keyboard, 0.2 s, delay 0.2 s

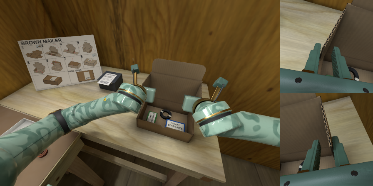R 224 326 317, 25 52 82, 95 0 -30, 23. L 23 328 380, 25 54 81, 96 -1 -29, 22. Base. Head 16 42. Camera 479, 0 68 74, 100 0 0

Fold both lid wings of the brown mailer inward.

R> d1 x23 L> x22
